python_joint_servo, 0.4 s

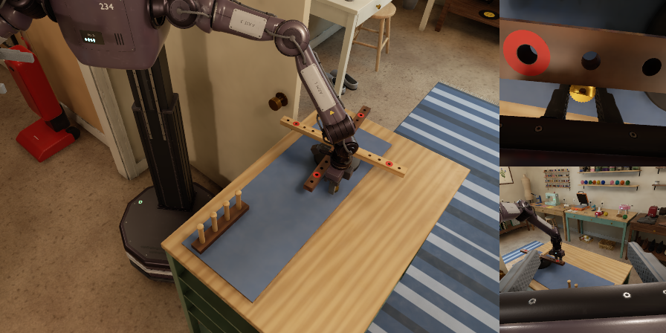R joints 44 44 -12 113 -65 36 -115, 444 -54 591, -3 100 -7, 100 3 5, 110. L joints 15 81 -74 52 -35 24 136, 202 709 26, 0 0 -100, -90 44 1, 30. Torso joints 911. Base. Camera 1090 529 1087, -66 -8 -74, -12 99 0
right.servo_j([0.761, 0.773, -0.218, 1.973, -1.129, 0.626, -2.005])
right.gripper.move(0.110)
left.servo_j([0.270, 1.417, -1.292, 0.901, -0.604, 0.416, 2.366])
left.gripper.move(0.030)
torso.move(0.911)
base.move(0.000, 0.000, 0.000)

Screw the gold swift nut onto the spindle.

right.servo_j([0.759, 0.774, -0.216, 1.974, -1.128, 0.628, -2.005])
left.servo_j([0.246, 1.548, -1.277, 1.050, -0.599, 0.416, 2.410])
left.gripper.move(0.000)
